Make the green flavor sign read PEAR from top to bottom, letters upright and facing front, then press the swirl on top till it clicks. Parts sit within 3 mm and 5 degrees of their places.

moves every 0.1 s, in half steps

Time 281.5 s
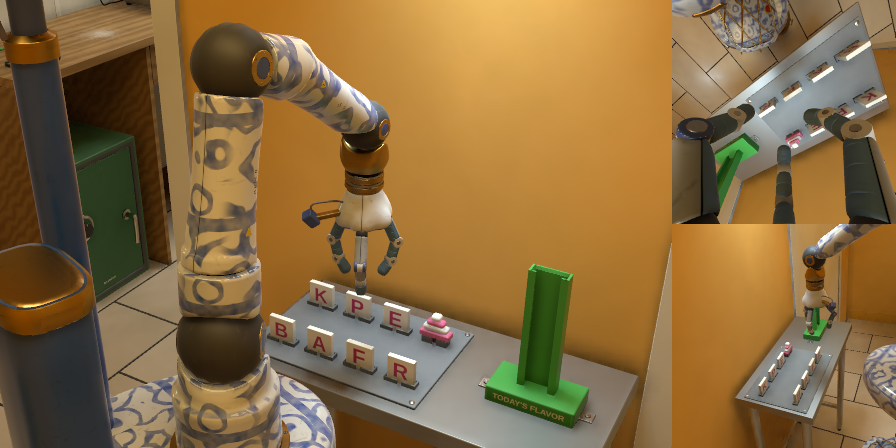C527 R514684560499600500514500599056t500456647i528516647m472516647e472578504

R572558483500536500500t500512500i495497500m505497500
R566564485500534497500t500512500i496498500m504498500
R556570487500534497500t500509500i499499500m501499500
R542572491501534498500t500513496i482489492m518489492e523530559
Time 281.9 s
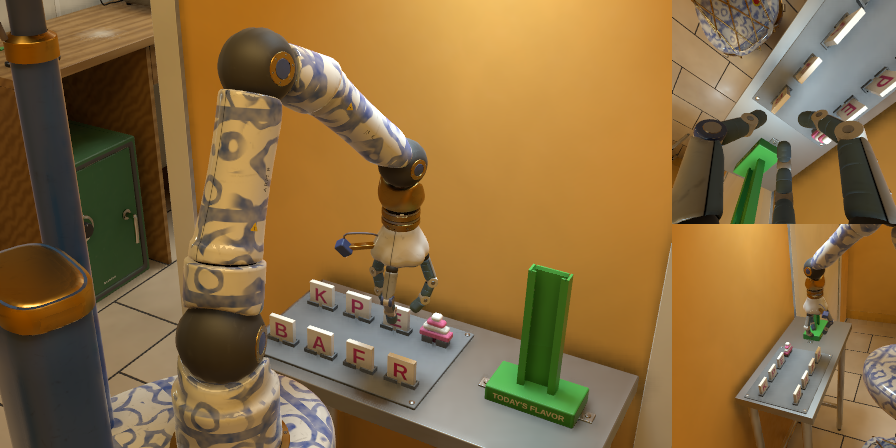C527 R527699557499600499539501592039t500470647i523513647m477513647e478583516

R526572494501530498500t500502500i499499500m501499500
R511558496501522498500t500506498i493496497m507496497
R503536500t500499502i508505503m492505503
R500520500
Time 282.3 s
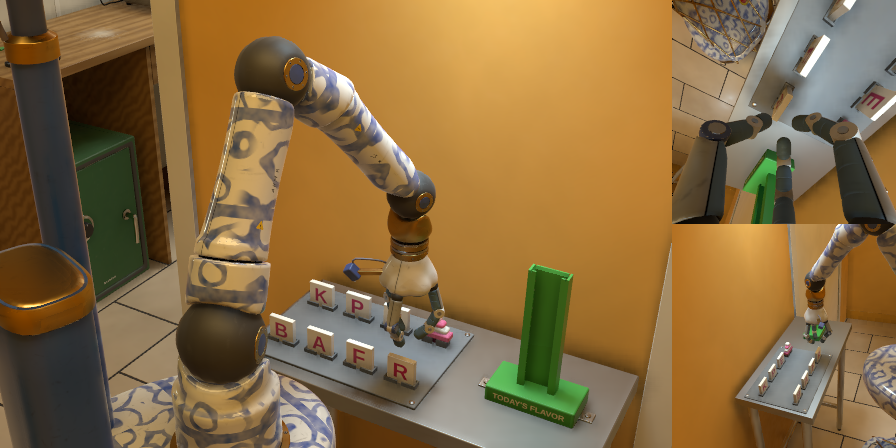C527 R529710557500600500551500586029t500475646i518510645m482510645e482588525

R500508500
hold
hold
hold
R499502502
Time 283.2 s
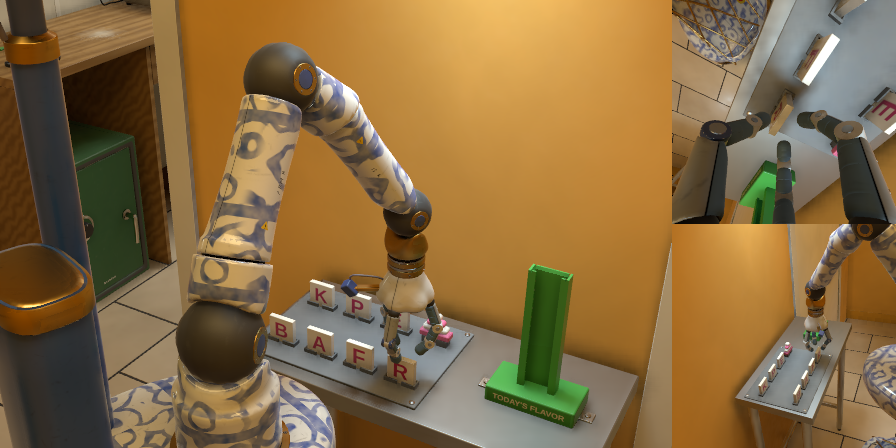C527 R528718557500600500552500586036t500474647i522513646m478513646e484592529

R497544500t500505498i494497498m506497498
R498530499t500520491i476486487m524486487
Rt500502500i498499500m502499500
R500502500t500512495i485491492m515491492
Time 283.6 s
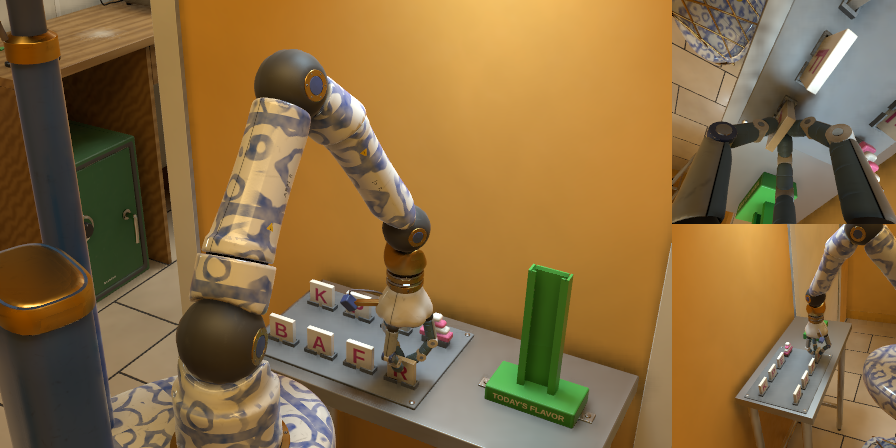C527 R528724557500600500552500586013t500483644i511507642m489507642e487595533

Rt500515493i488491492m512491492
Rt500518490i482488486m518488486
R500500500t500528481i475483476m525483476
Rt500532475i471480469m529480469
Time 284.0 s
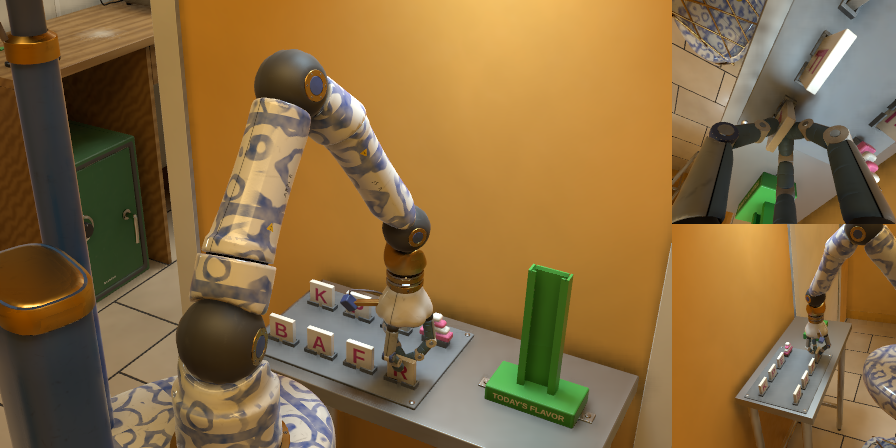C527 R528724557500600500552500586004t500486643i506506640m495506640e487595533

Rt500534472i468479462m532479462
R500500500t500536471i466477459m533477460
hold
hold
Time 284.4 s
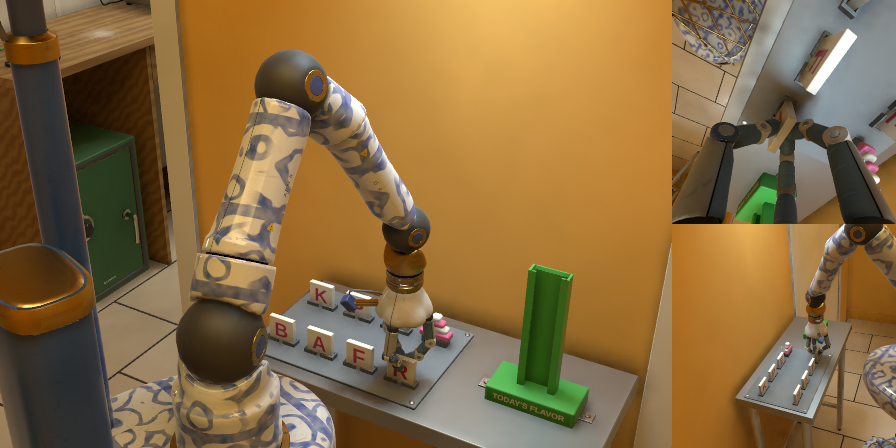C527 R528724557500600500552500586003t500487642i505506640m496507640e487595533

Ri466477458
hold
Rm533477459
hold
R500496500
R500482500
R500462500
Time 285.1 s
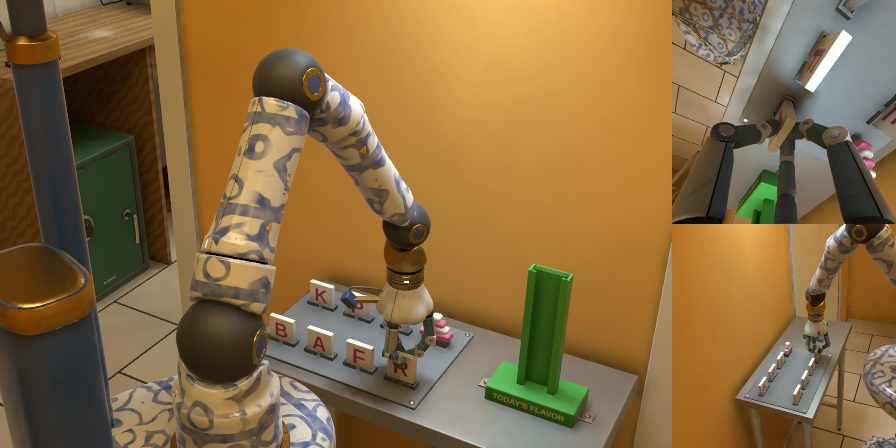C527 R528721557500600500552500586003t500487642i505507640m496507640e487594532

R501436498
R504414498
R508402497
R517400496500500503500
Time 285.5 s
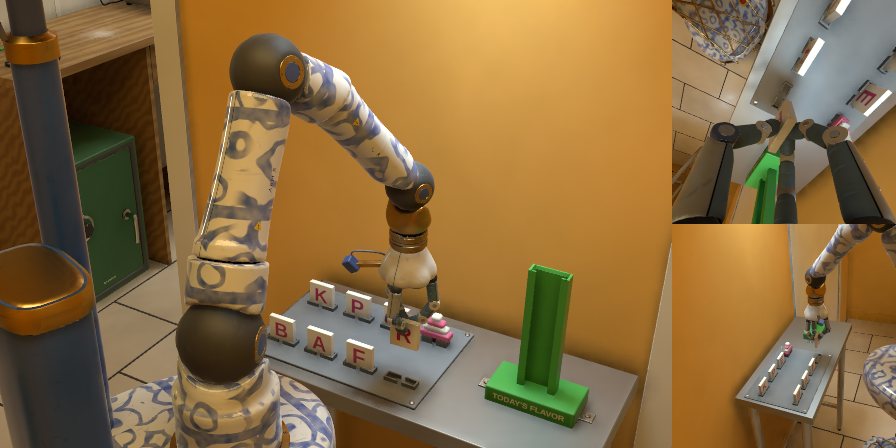C527 R529703557500600501551500586003t500487642i505507640m496507640e481587523

R529402494e485476456
R539406491502500501500e493482465
R548410491e502488473
R556414487e510494482
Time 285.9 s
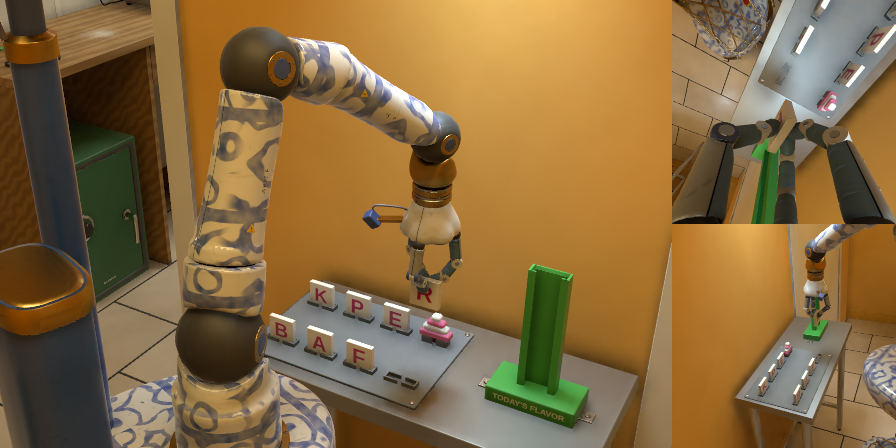C527 R538683555499600502551499586003t500487642i505507640m496507640e479582514

R561416487500500503500e513500490
R561416487
R564420487502500501500
R570426486
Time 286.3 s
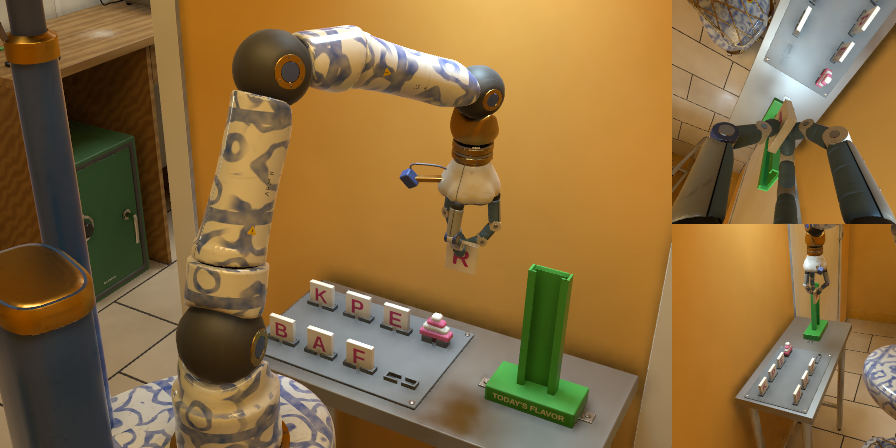C527 R552665552497600503552499586003t500487642i505507640m496507640e483583513

R580440484
R588456481502500501500
R596474480
R599490480
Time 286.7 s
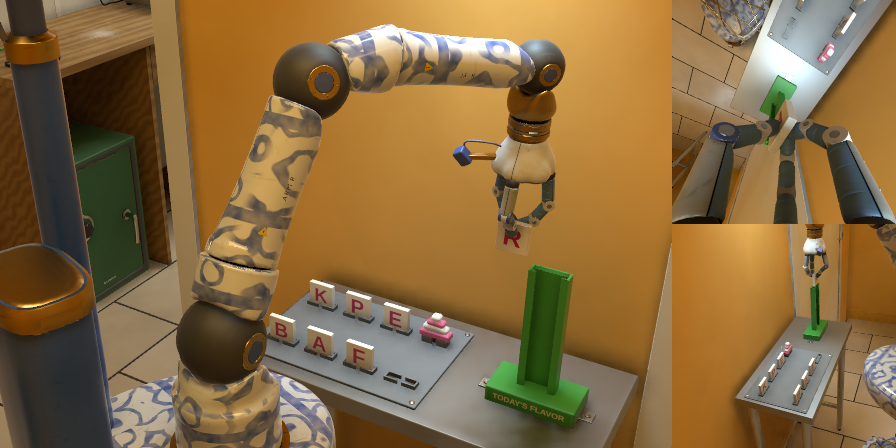C527 R571656548496600504552499586003t500487642i505507640m496507640e494588517

R588502481
R571508485
R542514491503500500500
R520518496
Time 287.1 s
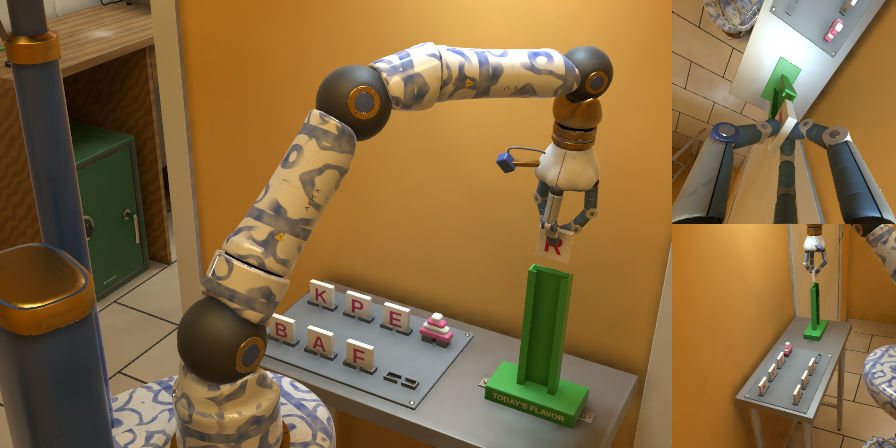C527 R583659546496600504552498586003t500487642i505507640m496507640e507596520

R506512500
R500506500
R500502500
hold
hold
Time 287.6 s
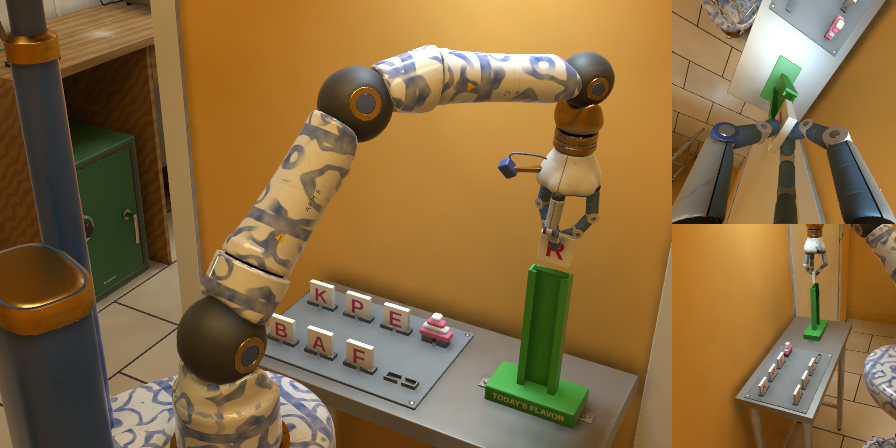C527 R584660545496600505552498585003t500487642i505507640m496507640e508597520

hold
R499504502500502497500
R496510502500504494500
R495514503500506494500
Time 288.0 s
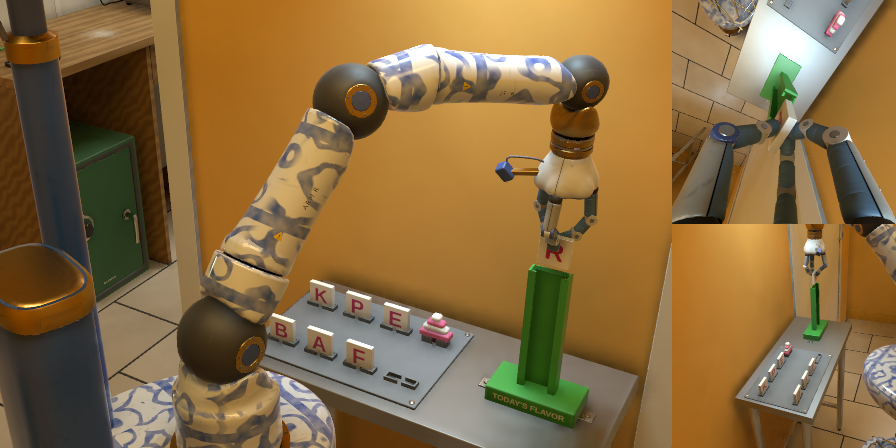C527 R583661546499600505553497584003t500487642i505507640m496507640e507596520

R495516503500504494500
R499520502
R500526500
R500530500500502500500e498504511
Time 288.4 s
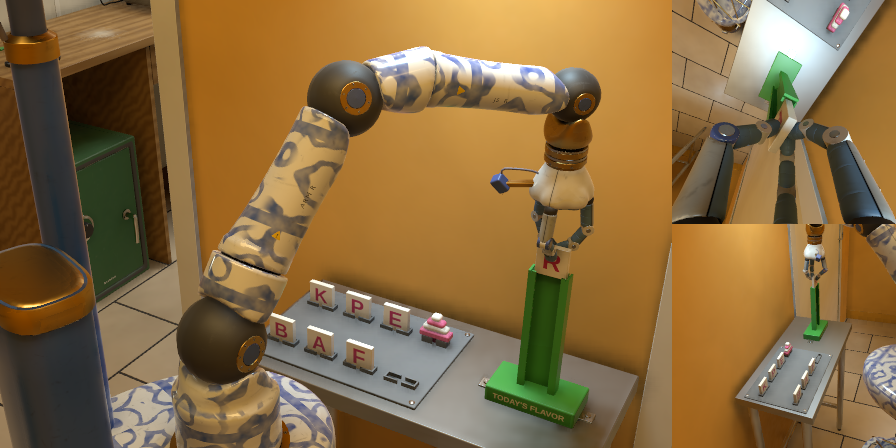C527 R583667546501600505555496584003t500487642i505507640m496507640e505595521

R500528500
R499516502
hold
hold
hold
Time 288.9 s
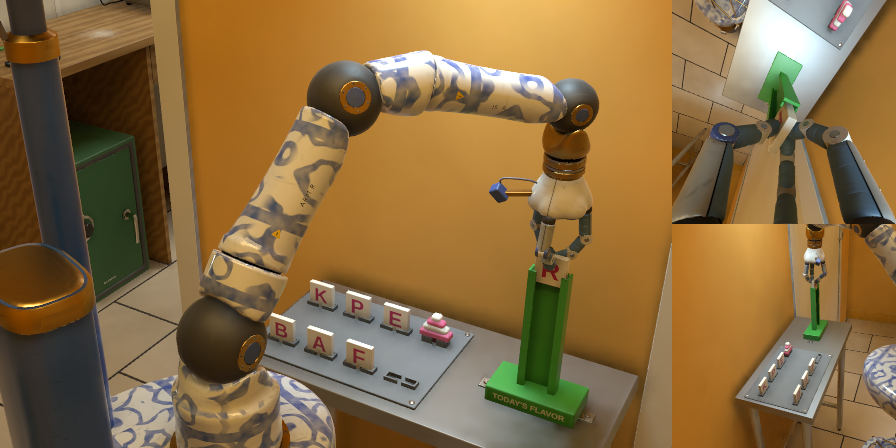C527 R583670546501600504555496583003t500487642i505507640m496507640e505596522

hold
Rt500520488i479486482m520486483
Rt500499500i499500500m501500500
Ri501500500m499500500
Rt500499500i501501500m499501500
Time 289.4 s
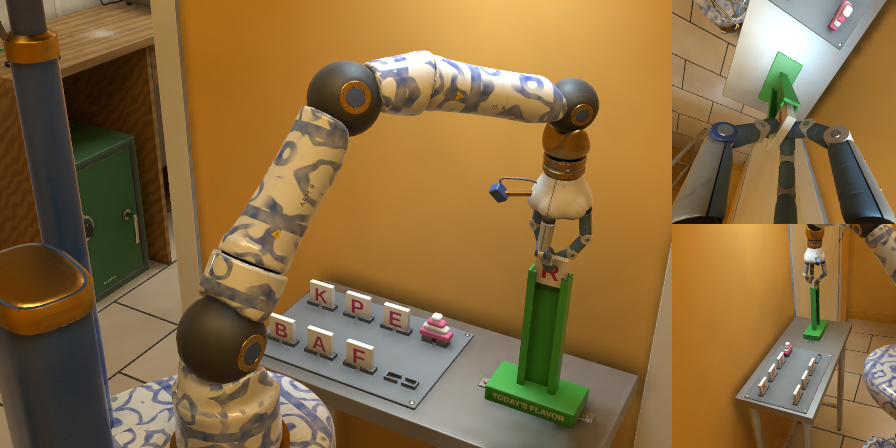C527 R583669546501600504555496583007t500485643i507507642m495508641e505596522

Rt500500499m499501499
Rt500499499i501501499m499501499
Rt500497499i502501499m498501499
Rm498501500
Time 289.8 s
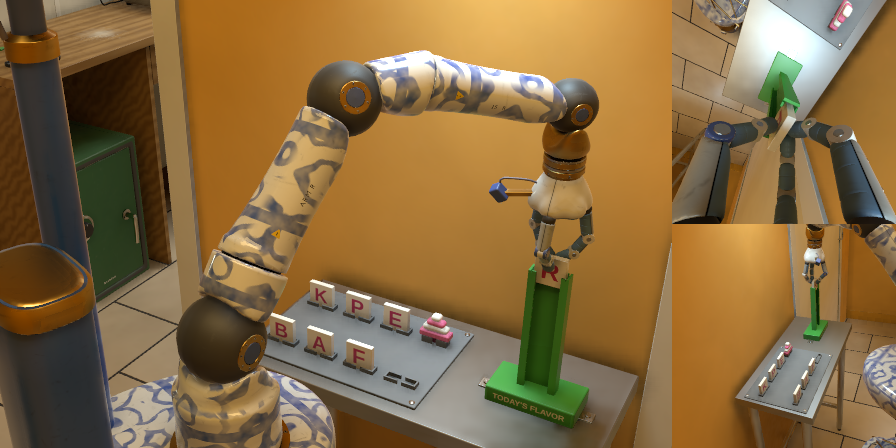C527 R583669546501600504555496583011t500483643i509509641m493509640e505596522

Rt500498500i502501501m498501501
Rt500497502i507503503m492502504
Rt500495503i510503504m489503505
Rt500495503i510503504m489503505
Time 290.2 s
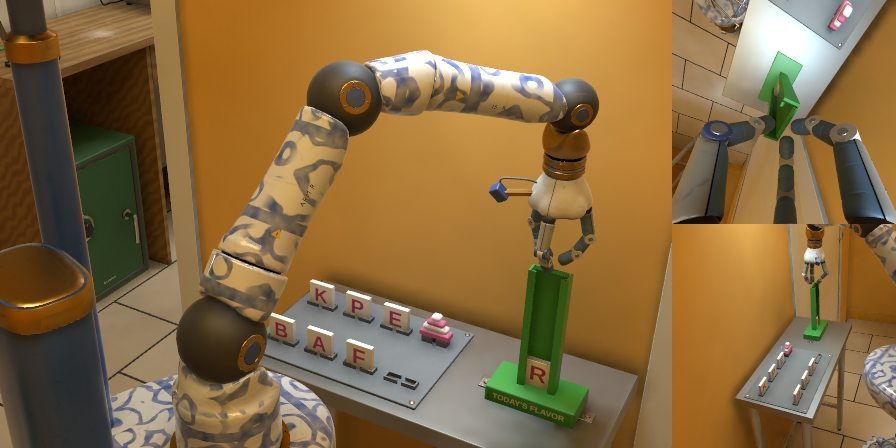C527 R583669546501600504555496583022t500479644i515511643m486511643e505596522

Rt500496502i507502503m492502503
hold
Rt500498501i502501501m497500501
hold
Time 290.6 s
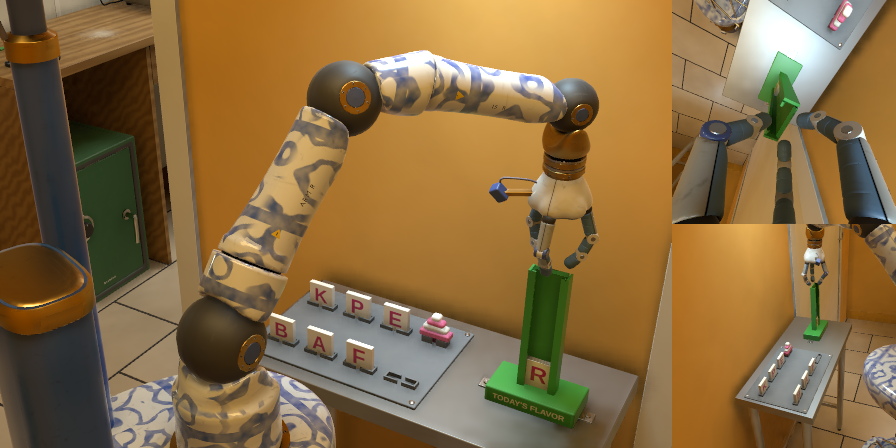C527 R583669546501600504555496583034t500475646i521513646m478513646e505596522

R500494500
R497478500i501500500
R482468506500498500500
R447474518
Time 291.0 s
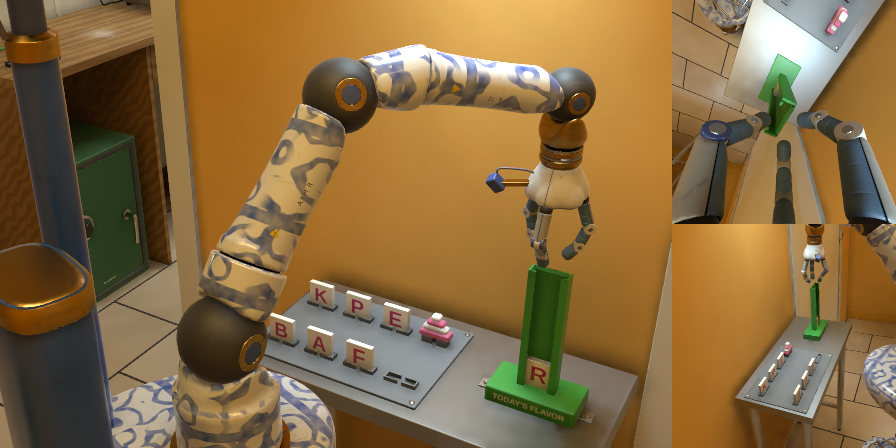C527 R580665547501600505555496584035t500474647i522513646m478513647e503594522

R420486529
R406498533497500500500
R405510534
R405520534499498502500
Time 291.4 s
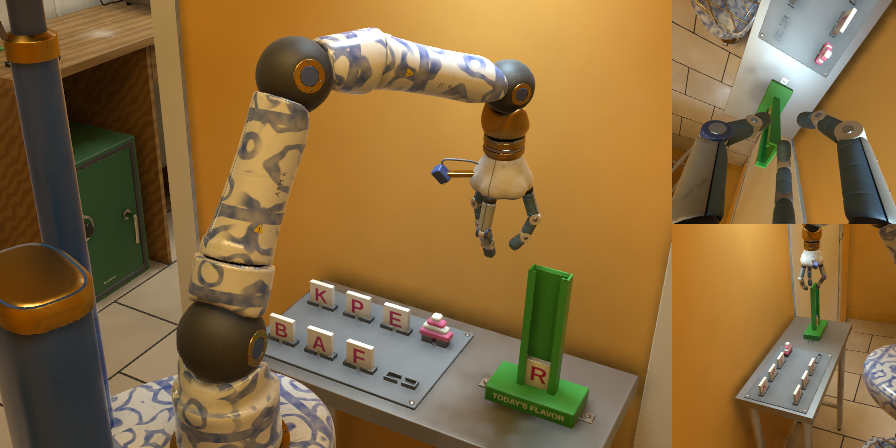C527 R560666554502600503554496584035t500474647i522513646m478513647e489586518

R406528533499498502500
R406534533499498502500
R409540532499498502500
R413544531e466494497
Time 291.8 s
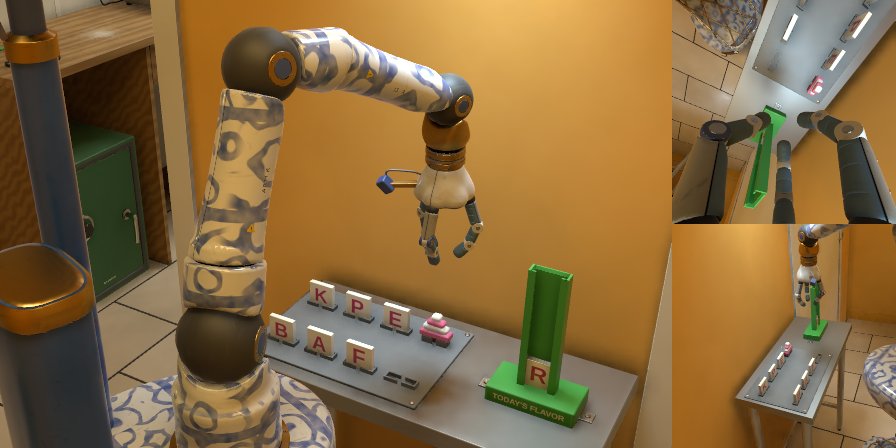C527 R540674561501600502553497585035t500474647i522513646m478513647e479582514

R412546532497498503500
R410546531
R410546531
R410546531
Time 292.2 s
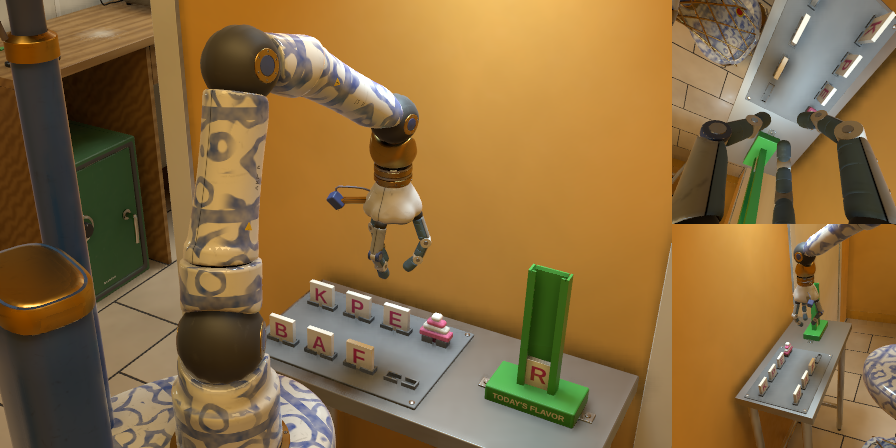C527 R521684568501600501552499585035t500474647i522513646m478513647e473582514

R412546532499498502500
R412546532
R413548531499498502500
R418552527
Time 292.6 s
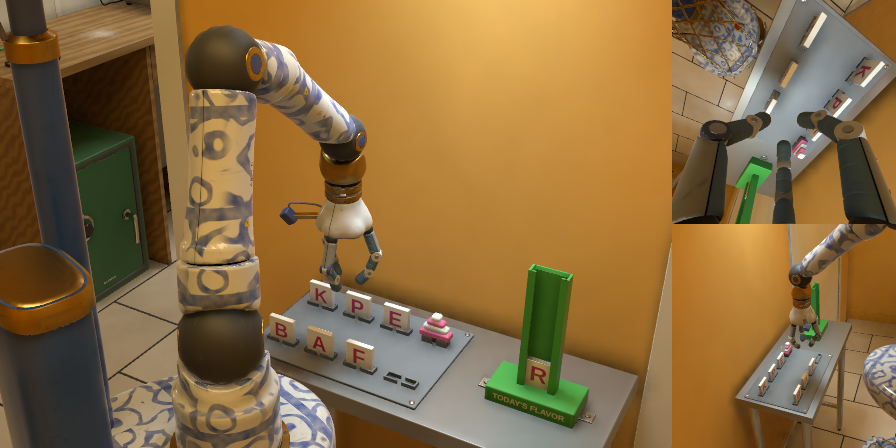C527 R502694574501600500551500586035t500474647i522513646m478513647e468583518

R431560522
R454564516
R475560508
R492544503e495518530
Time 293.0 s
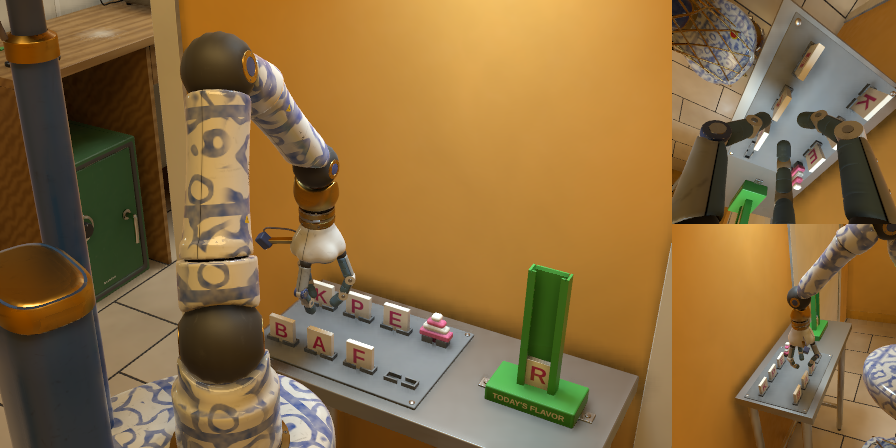C527 R493707577500600499551500586035t500474647i522513646m478513647e465587526

R499524502
R500510500
hold
R500500500
R500500500
hold
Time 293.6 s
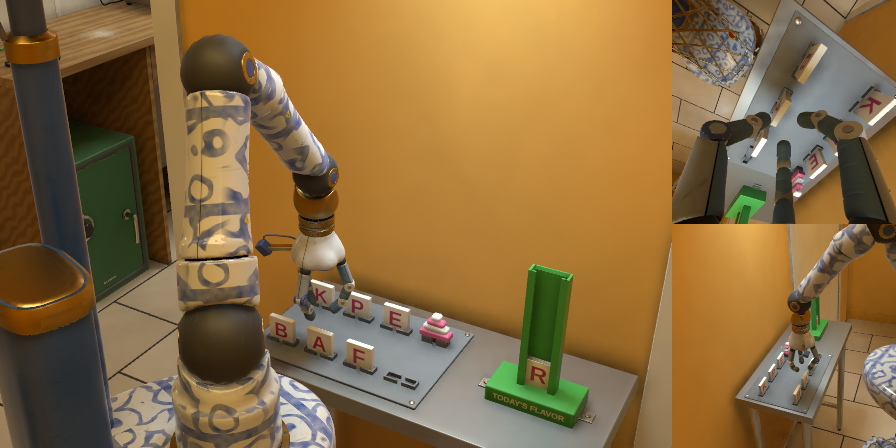C527 R493710577500600500551500586035t500474647i522513646m478513647e464589529

hold
R501518498
R504538498
R504552498
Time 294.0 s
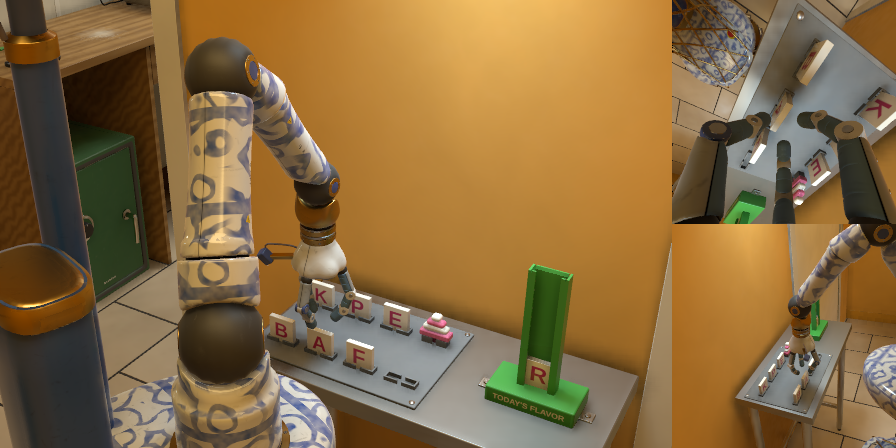C527 R494715577500600500551500586035t500474647i522513646m478513647e465590531

R504556498t500503500i498499500m502499500
R503546500t500505498i495497498m506497498
R500530500t500520491i476486487m524486486
R498514499t500502500i498499500m502499500
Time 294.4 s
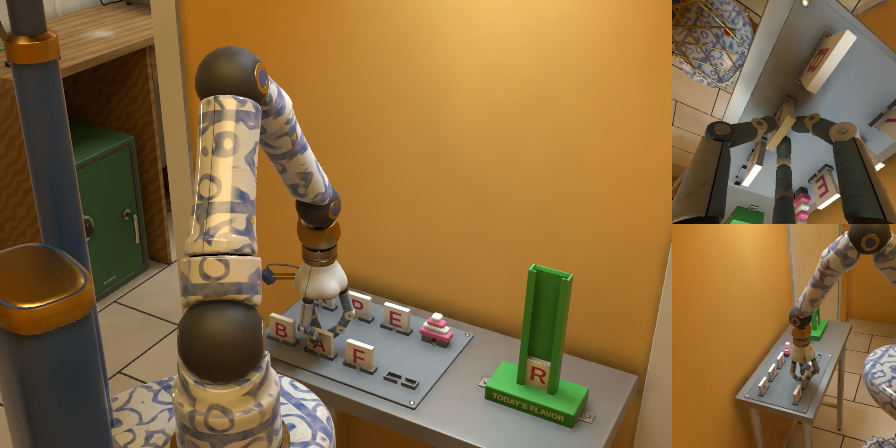C527 R494724577500600500551500586010t500484643i510507641m490506641e467595537

Rt500512495i485491492m515491492
Rt500517491i485489490m515489490
R502500501t500520488i479487483m522487483
Rt500529479i474482474m527482472
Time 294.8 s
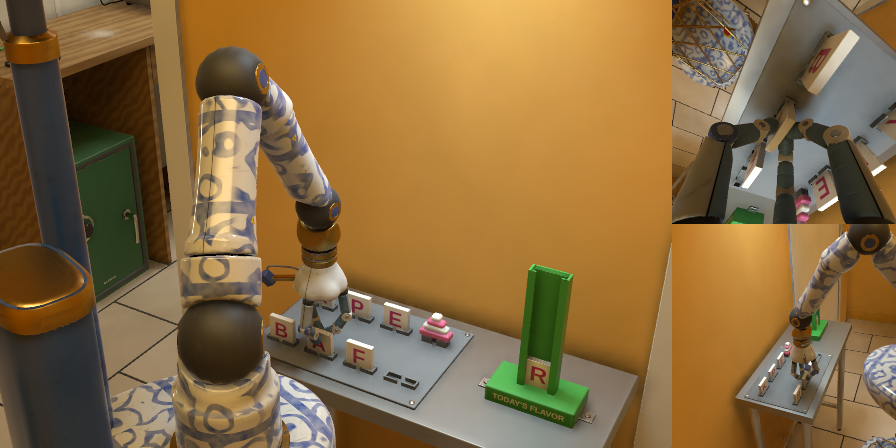C527 R494724577500600500551500586004t500485643i506506640m495506640e467595538

R500500500t500528480
Rt500533476i469479467m531479465
R500500500t500535473i467478462m533477460
Rt500535472i467478460m534477458
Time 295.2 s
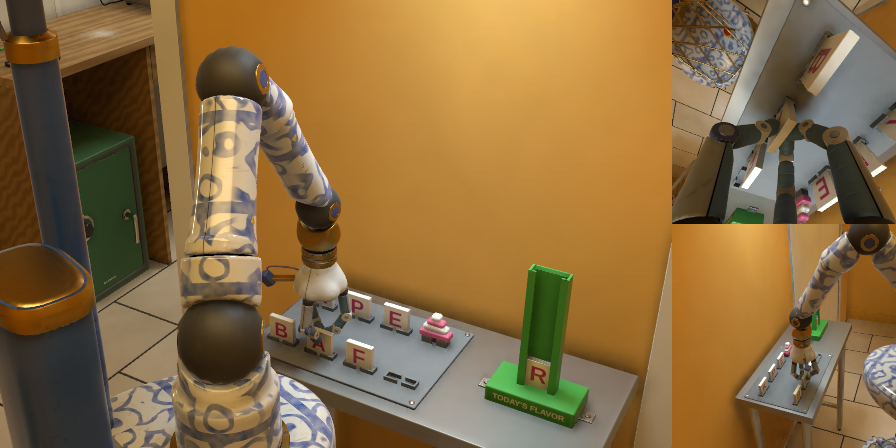C527 R494724577500600500551500586003t500487642i505507640m495507640e467595538

Ri467477459
hold
hold
R500480500
R501458498
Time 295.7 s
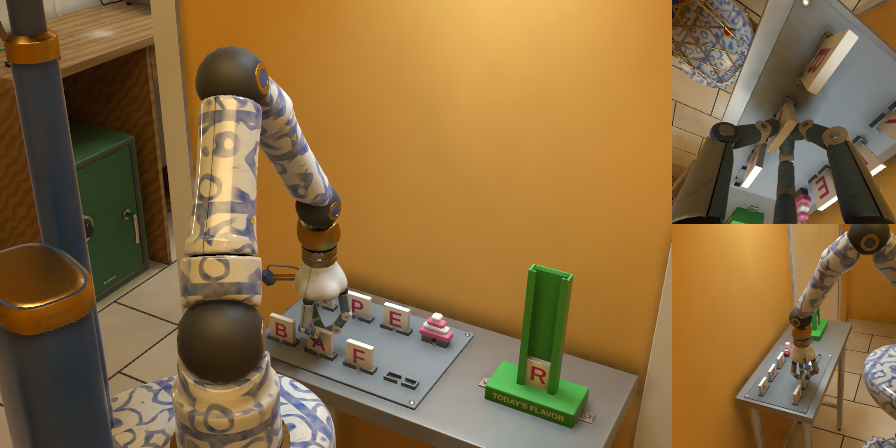C527 R494723577500600500551500586003t500487642i504507640m495507640e467594537

R501432498
R504412498
R516400493499500502500
R532402488
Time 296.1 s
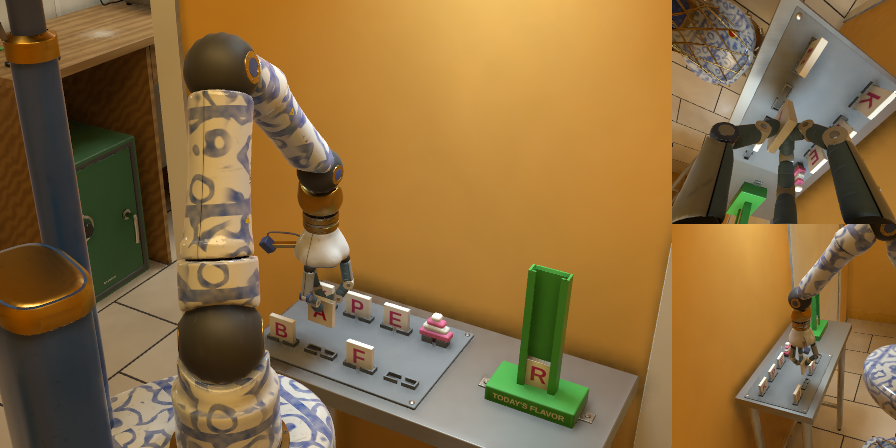C527 R496705577500600500551500586003t500487642i504507640m495507640e466587525

R550410482499500502500
R565420477
R579432473e516488472
R586442471
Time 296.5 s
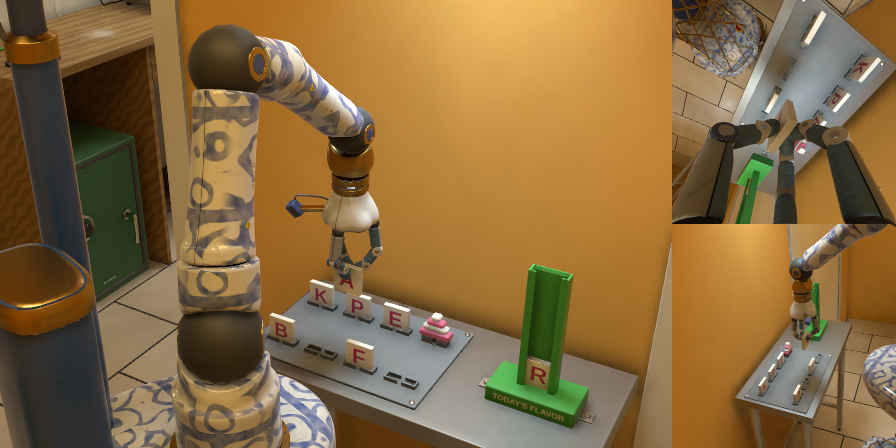C527 R509688572499600500551500586003t500487642i504507640m495507640e470582515

R586446471499498502500
R587446469
R590446469
R587448469
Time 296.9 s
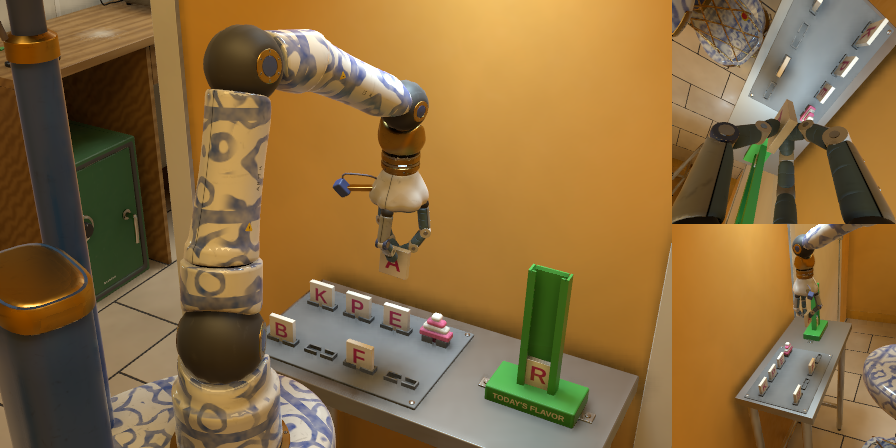C527 R527676566498600500550501586003t500487642i504507640m495507640e475582514

R587448469
R587448469500500500500
R588450468
R590454469500498500500
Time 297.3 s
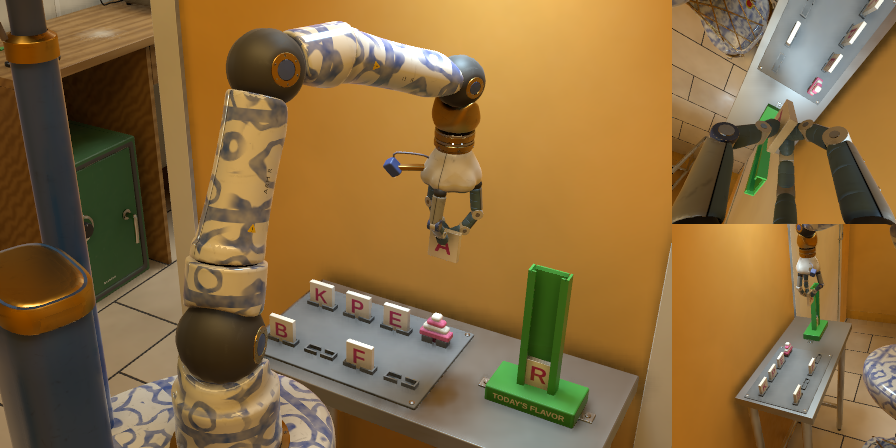C527 R546665559497600500550501586003t500487642i504507640m495507640e482583515

R593462469
R597472467e556530530
R598484466500500500500
R595494466
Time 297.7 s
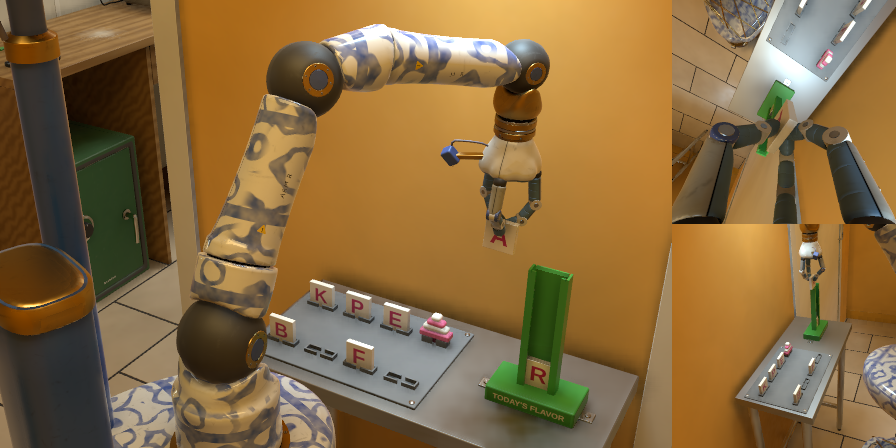C527 R567658552496600500550501587003t500487642i504507640m495507640e494590521

R588502468500500500500
R572508475
R544514485
R519518493
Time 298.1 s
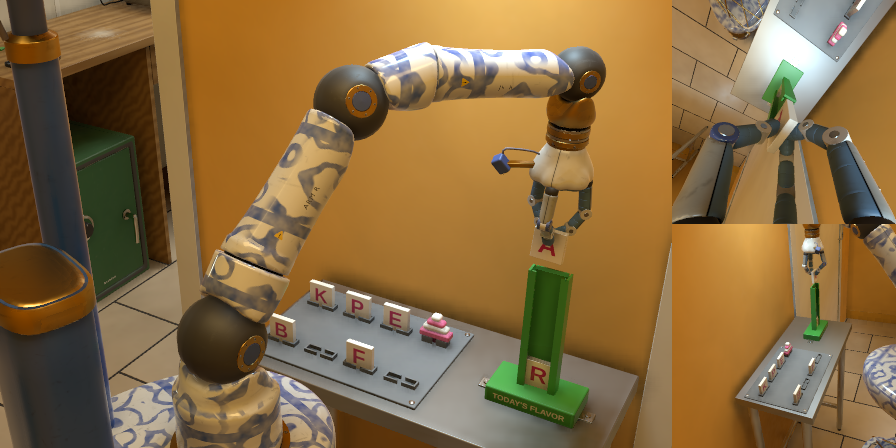C527 R582660547495600500549502587003t500487642i504507640m495507640e507597522

R504512498
R500506500
hold
hold
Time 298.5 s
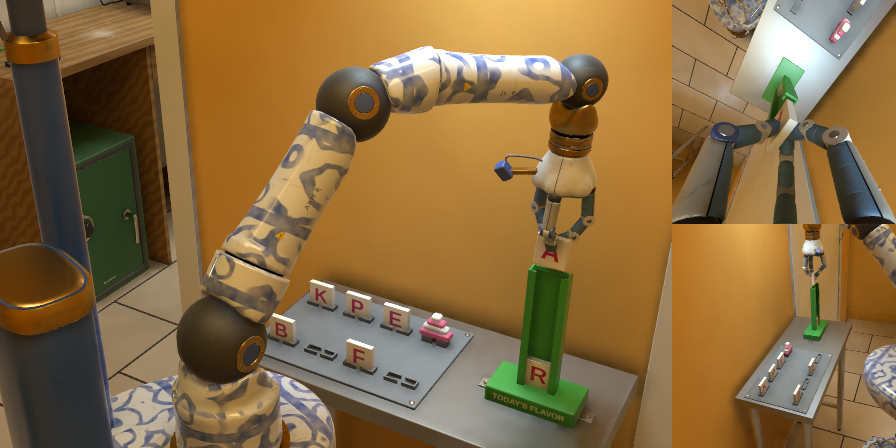C527 R583662546496600501550501587003t500487642i504507640m495507640e507598523

R500498500
hold
R500500500
R500506500502500491500
R500512500505502485500
R498518499503502490500
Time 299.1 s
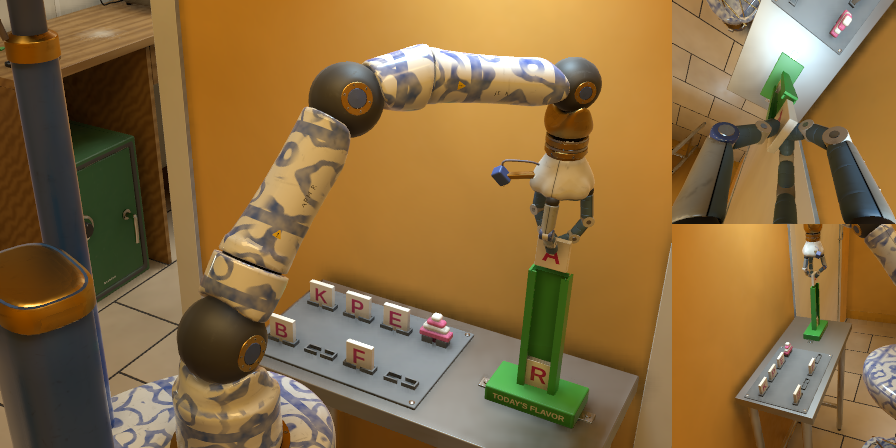C527 R583663547501600502550497587003t500487642i504507640m495507640e504595522

R501526498501502496500
R502530501
R500526500
R498516499
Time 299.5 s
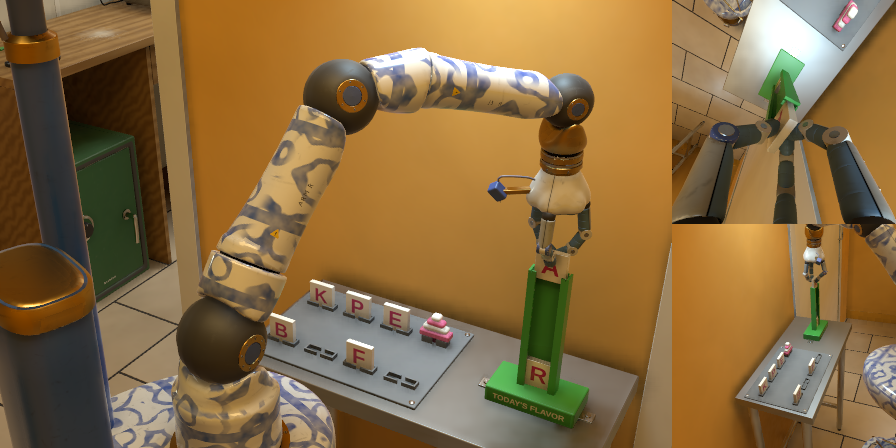C527 R583669546503600503551496586003t500487642i504507640m495507640e504595522

hold
hold
R500498500
Rt500528480i473481471m528480470
Rt500510494i489492492m512492492
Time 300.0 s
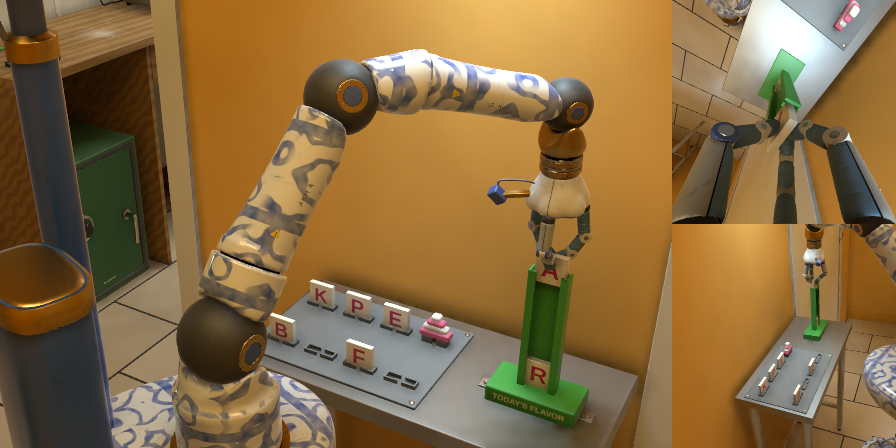C527 R583670546503600503551496586004t500487642i505507640m495507641e504595522

Rt500499500i500500501m500500501
Rt500499500i501501500m499501500
Rt500499500i501501500
Rt500499499i501501499m499501499
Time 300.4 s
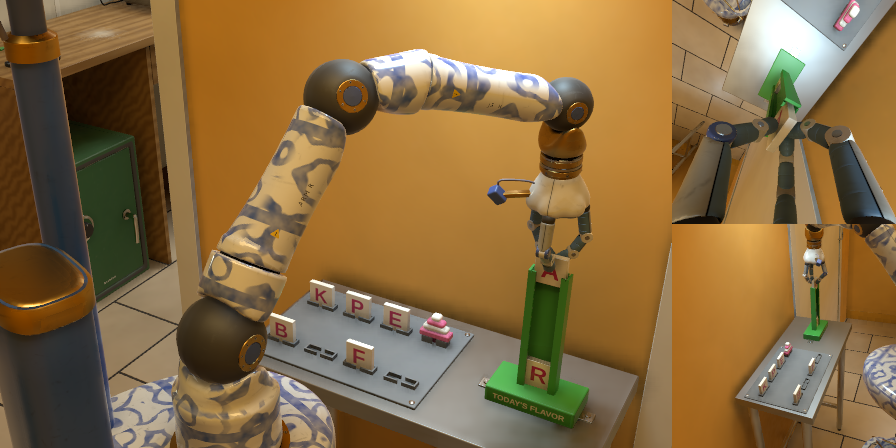C527 R583670546503600503551496586009t500484643i507508641m493508642e504595522

Rt500497499i502501499m498501499
Rm498501500
Ri501501500
Rt500497502i508502503m492503503
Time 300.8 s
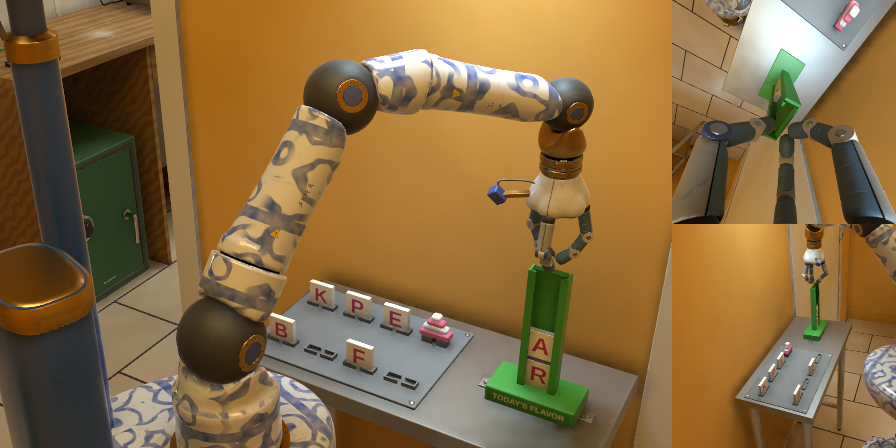C527 R583670546503600503551496586013t500481642i509509640m491509641e504595522

Rt500496503i510503505m490503504
Rt500495503i511503505m490503504
Rt500496503m493502503
Ri505501502m495501502
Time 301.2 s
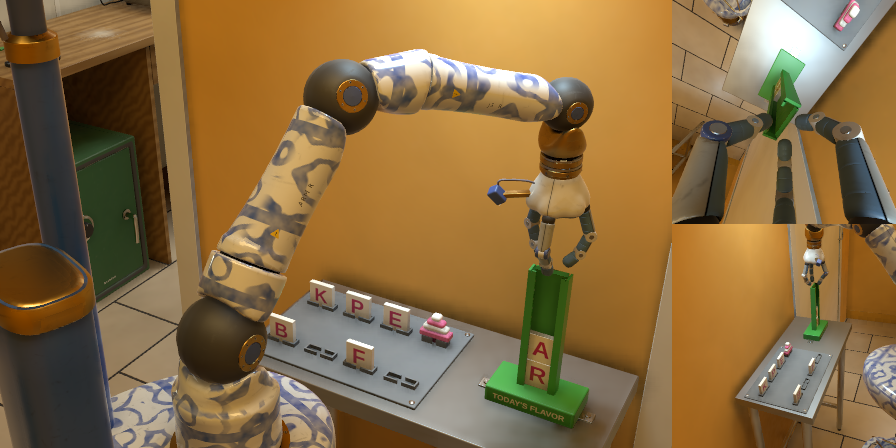C527 R583670546503600503551496586030t500476646i519512645m481512646e504595522

Rt500498501i503501501m497501501
R500496500
R496482502
R489466509
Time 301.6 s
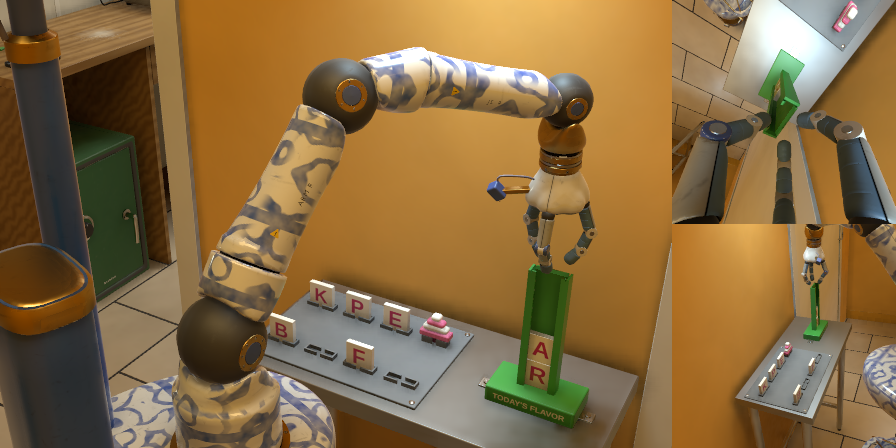C527 R582667547503600503551496586035t500474647i522513646m478513647e503595522

R464470533
R439484556499500502500e459488514
R424502570e452490519
R422514573499500502500e453490518
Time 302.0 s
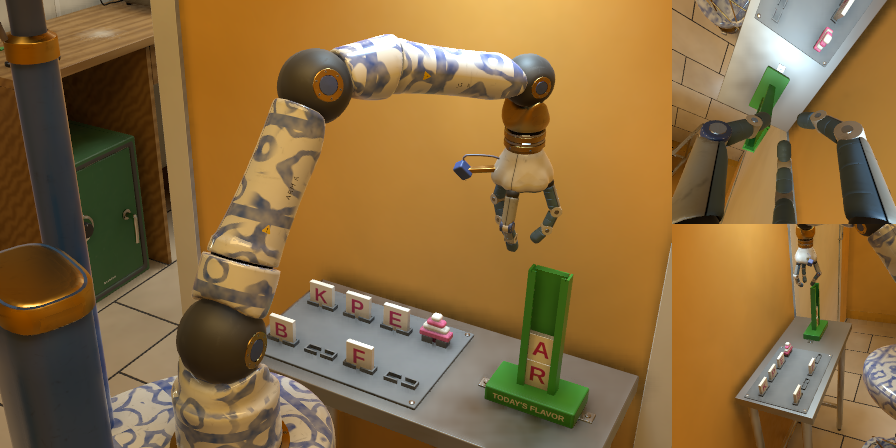C527 R569665559503600502551497586035t500474647i522513646m478513647e495592524

R423528568
R426538568500500503500
R427548567
R430556563500500503500
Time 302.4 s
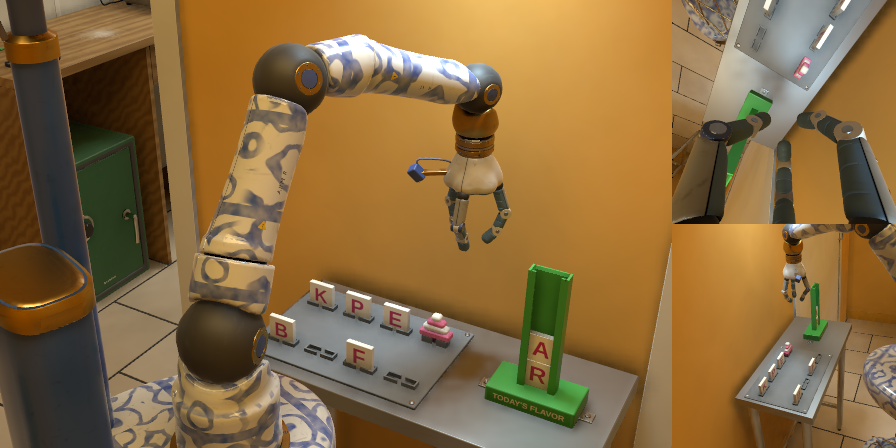C527 R553674573502600501551498586035t500474647i522513646m478513647e487591528

R432562560
R435562560499500502500
R435562560497500503500e476524540
R435564560e476526540
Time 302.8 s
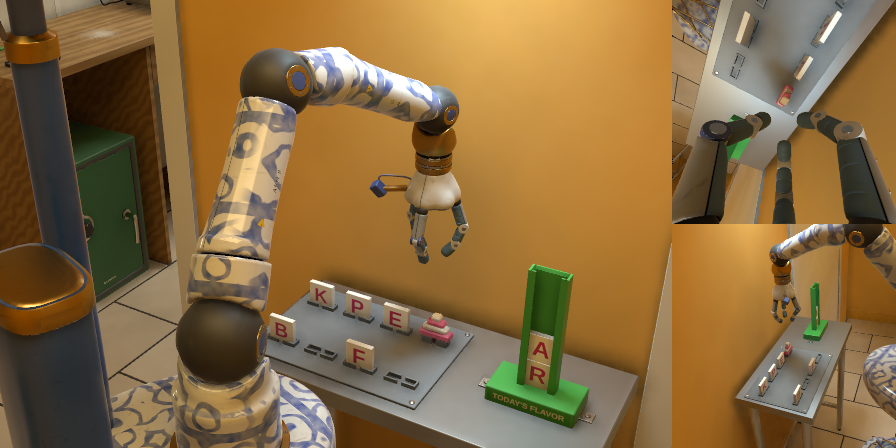C527 R539688586501600500551500586035t500474647i522513646m478513647e482595535

R438568557e479528537
R443572551502500501500e482530537
R459574536
R475570520
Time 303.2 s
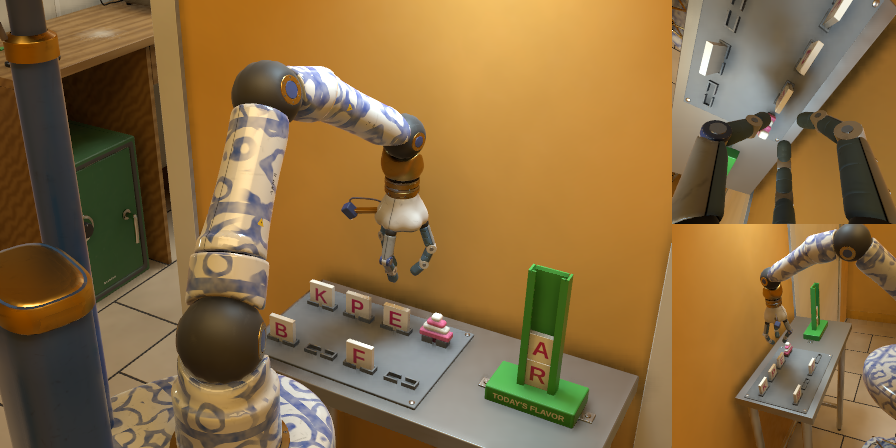C527 R529703596500600499551500586035t500474647i522513646m478513647e478602544

R491552508
R499532502
R500514500
R500504500
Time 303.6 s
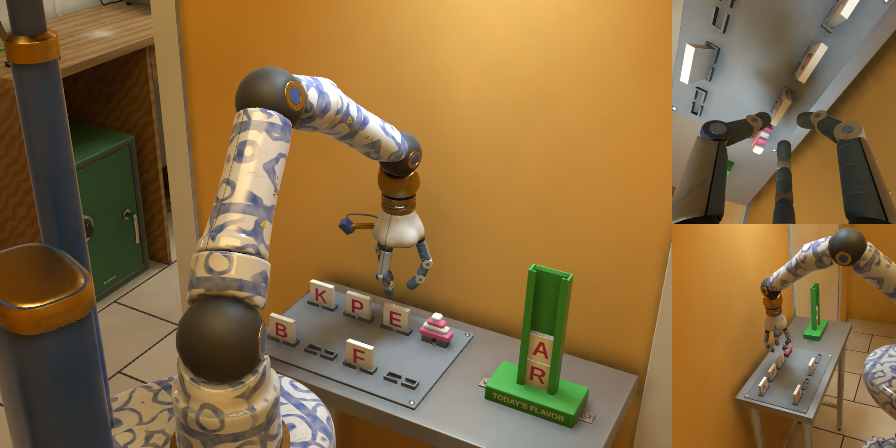C527 R528710596500600500551500586035t500474647i522513646m478513647e479605546

hold
R501500498
hold
hold
R501518498
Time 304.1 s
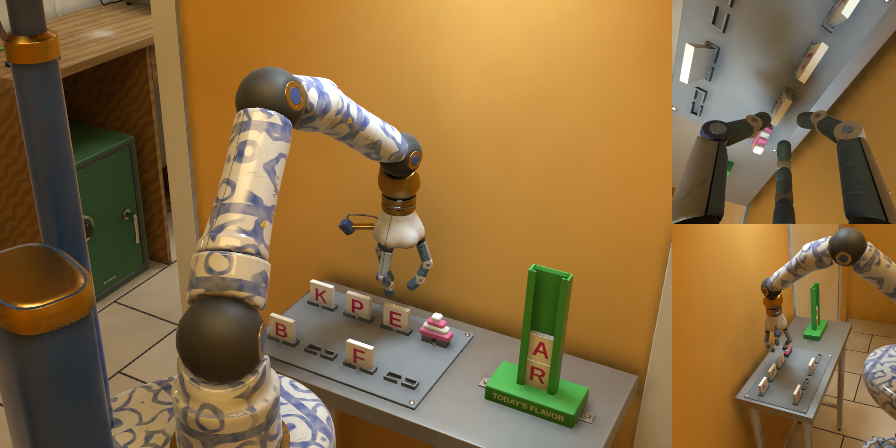C527 R528710596500600500551500586035t500474647i522513646m478513647e479605546

R504538498500502500500
R504552498
R501556498t500503500i498499500m502499500
R501546498t500505498i494497498m506496498
